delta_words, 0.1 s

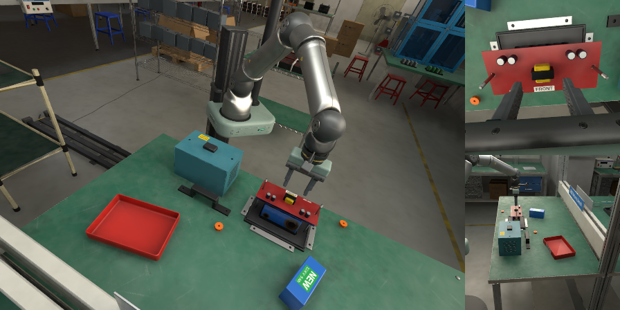R 283 476 471, 0 100 0, -90 0 44, 55. Base. Camera 662, 11 63 77, 98 -17 0

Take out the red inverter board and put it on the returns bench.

R down 9
